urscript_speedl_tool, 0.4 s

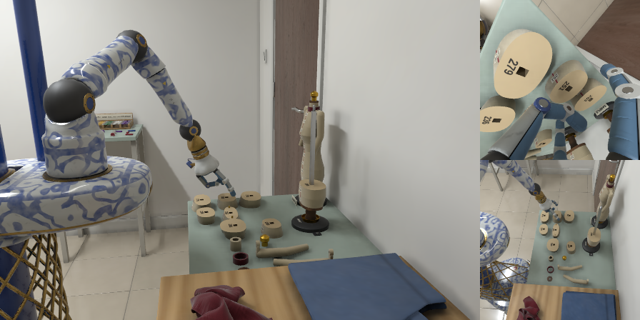R -88 478 1338, 34 93 11, 89 -36 29, 105, tips 0 28 101, 66 38 147, -66 38 147. Base. Camera 533, 0 26 97, 100 2 0

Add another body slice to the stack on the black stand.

speedl(in_tool([0.001, -0.001, 0.001, 0.00, 0.00, 0.00]), a=5)
rq_move(78)
set_thumb([0.000, -0.003, -0.005])
set_index([-0.012, -0.006, 0.000])
set_middle([0.012, -0.007, 0.000])
set_base([0.000, 0.000, 0.000])
